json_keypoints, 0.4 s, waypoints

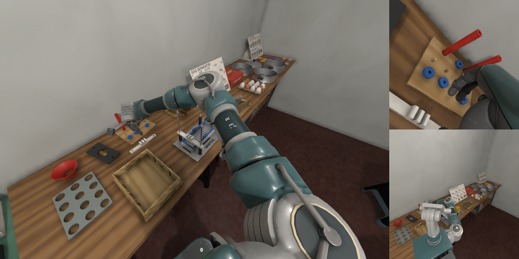R 705 -78 116, 5 -21 -98, 97 25 0, 47, tips 15 16 125, 24 78 125, 6 78 125, -10 40 66, -22 39 60. Base. Head -35 45. Camera 122 -50 625, 58 -40 -71, -57 -82 0
{"arm": {"points": [698.3, -52.1, 232.9, 672.6, -86.0, 115.8, 737.1, -69.1, 115.7], "thumb": [14.9, 16.0, 124.6], "index": [24.0, 77.7, 125.1], "middle": [6.4, 77.6, 125.3], "ring": [-10.0, 40.2, 66.0], "little": [-21.5, 39.3, 59.7]}, "base": [0.0, 0.0, 0.000], "head": [-0.611, 0.786]}

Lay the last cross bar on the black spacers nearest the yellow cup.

{"arm": {"points": [693.5, -47.4, 142.4, 669.2, -81.8, 25.2, 733.7, -64.4, 25.8], "thumb": [15.0, 15.7, 124.6], "ring": [-10.0, 40.4, 66.1], "little": [-21.3, 39.3, 59.8]}}
